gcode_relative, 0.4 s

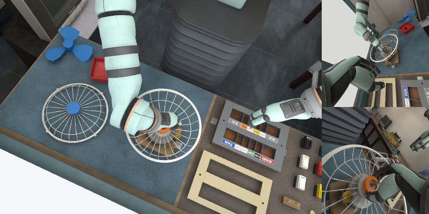R 513 -17 135, 0 -1 -100, -52 86 -1, 35, tips 12 15 104, 20 63 105, 5 63 105. L 435 204 252, 0 0 -100, -61 79 0, 22, tips 12 -22 105, 20 -57 106, 5 -57 105. Base. Camera 714 -15 756, -38 -5 -93, -38 92 11

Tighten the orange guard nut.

T1 G91 G1 X-0.6 Y0.0 Z0.7 A0.3 B0.0 C-45.9 S18.9
T1 M100 (thumb) 0.8 8.6 -4.5
T1 M100 (index) -0.6 -6.1 -2.5
T1 M100 (middle) -0.2 -4.7 -2.3
T2 G91 G1 X0.1 Y-0.5 Z0.0 A0.0 B0.0 C0.0 S22.2
